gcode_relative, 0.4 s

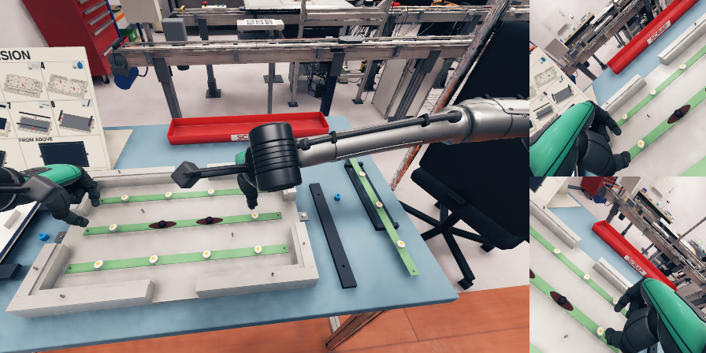R 433 -14 81, 4 1 -100, 99 12 4, 16, tips 15 25 124, 15 68 125, 6 44 74, -10 40 66, -21 39 60. L 425 289 79, 2 -1 -100, -99 11 -3, 16, tips 15 -25 125, 15 -69 126, 6 -43 74, -10 -40 66, -22 -39 59. Base. Head -6 40. Camera 131 -9 444, 69 -8 -72, -10 -99 1

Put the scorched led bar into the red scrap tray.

T1 G91 G1 X-2.2 Y-8.7 Z-42.1 A-0.2 B0.0 C-5.1 S15.6
T2 G91 G1 X2.8 Y-11.1 Z-41.7 A-0.2 B-0.4 C5.7 S15.5
